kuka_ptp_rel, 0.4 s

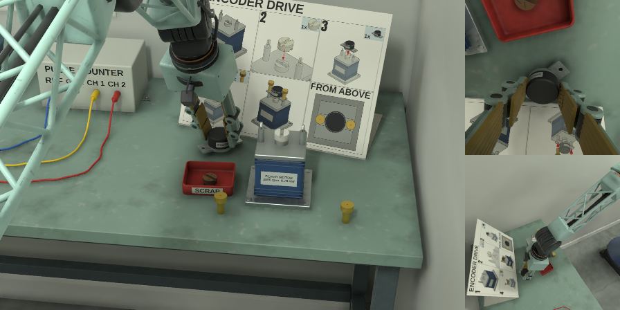R joints 4 75 52 -11 31 22, 1194 -112 47, 37 -12 -92, 31 95 0, 51. Torso joints 250. Base. Camera -159 -307 909, 82 10 -56, 12 -99 0

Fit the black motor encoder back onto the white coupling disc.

PTP_REL {A1 -0.44, A2 -4.10, A3 1.09, A4 -2.26, A5 4.20, A6 7.26}
GRIP(41.9)
